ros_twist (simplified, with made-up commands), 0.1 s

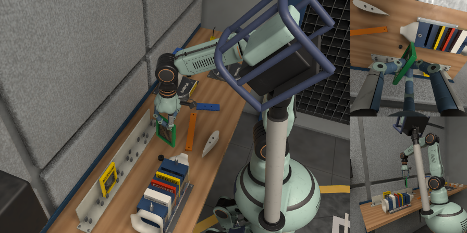R 328 90 291, 2 -1 -100, 35 94 -1, 6, tips 0 -15 146, 6 6 144, -7 6 144. Base. Camera -30 873 1148, 28 -67 -69, -92 -39 0

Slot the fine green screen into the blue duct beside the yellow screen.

twist: {linear: {x: -0.130, y: 0.160, z: -0.002}, angular: {x: -0.03, y: -0.03, z: 0.73}}
gripper: {position: 0.009}
thumb: {thumb_x: 0.000, thumb_y: 0.000, thumb_z: 0.000}
index: {index_x: 0.011, index_y: -0.002, index_z: 0.006}
middle: {middle_x: 0.000, middle_y: 0.000, middle_z: 0.000}
cmd_vel: {linear: {x: 0.000, y: 0.000}, angular: {z: 0.00}}
